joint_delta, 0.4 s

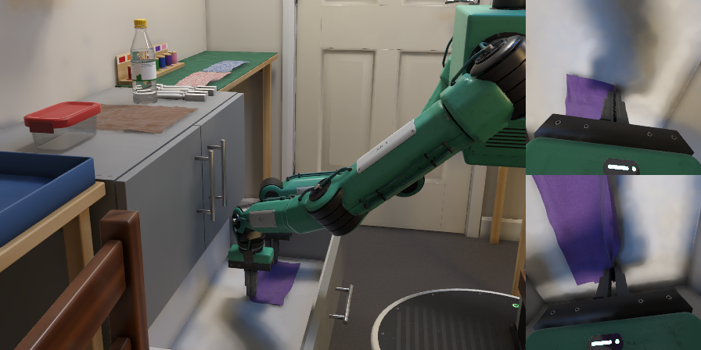R joints 21 8 -17 66 13 -85 102, 593 -227 330, -1 0 -100, 100 0 -1, 8. L joints 47 -3 -75 42 48 -69 -42, 606 -30 331, -1 0 -100, 100 1 -1, 2. Torso joints 398. Base. Camera 258 1330 1127, 21 -92 -32, -97 -23 0

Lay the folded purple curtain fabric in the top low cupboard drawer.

R518495501473501507495538 L500500500500500500500498 B500500500
